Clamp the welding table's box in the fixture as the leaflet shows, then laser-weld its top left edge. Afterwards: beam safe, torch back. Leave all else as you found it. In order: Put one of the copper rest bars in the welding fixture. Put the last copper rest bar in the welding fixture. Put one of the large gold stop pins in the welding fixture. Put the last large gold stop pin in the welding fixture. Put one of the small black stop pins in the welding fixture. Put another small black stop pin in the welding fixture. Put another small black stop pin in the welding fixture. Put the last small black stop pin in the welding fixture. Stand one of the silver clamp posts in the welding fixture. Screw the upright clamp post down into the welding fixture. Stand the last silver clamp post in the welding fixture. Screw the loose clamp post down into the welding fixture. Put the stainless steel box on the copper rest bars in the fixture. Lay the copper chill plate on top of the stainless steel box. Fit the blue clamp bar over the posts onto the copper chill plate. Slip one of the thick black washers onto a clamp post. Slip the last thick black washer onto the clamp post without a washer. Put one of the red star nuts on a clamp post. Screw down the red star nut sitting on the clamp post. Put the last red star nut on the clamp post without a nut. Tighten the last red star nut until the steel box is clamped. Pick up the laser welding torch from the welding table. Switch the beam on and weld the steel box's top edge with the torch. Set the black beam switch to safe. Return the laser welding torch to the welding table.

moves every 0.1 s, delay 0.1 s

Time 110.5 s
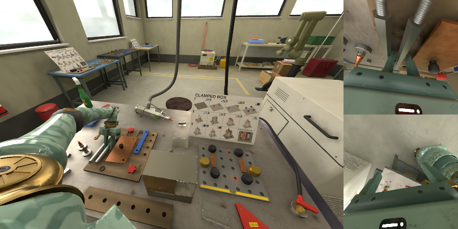C537 R625594203500600500415500448110e596517140 L403647359489583445598500481019e409567326 E533537

hold
hold
hold
L500484500
L500466500
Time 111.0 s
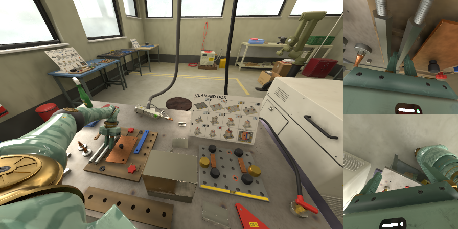C537 R624594203500600500415500448110e596516140 L403646358489583445598500481019e408565325 E533537

L500449500
L500441500500499500500
L500438500
L500438500
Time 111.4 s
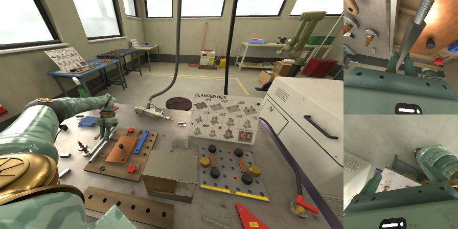C537 R625594203500600500415500448110e596517140 L403623359489583446598500481019e398553321 E533537

L500440499
L501442499
L501452500e497481498
Re500499500 L501464500e500482500
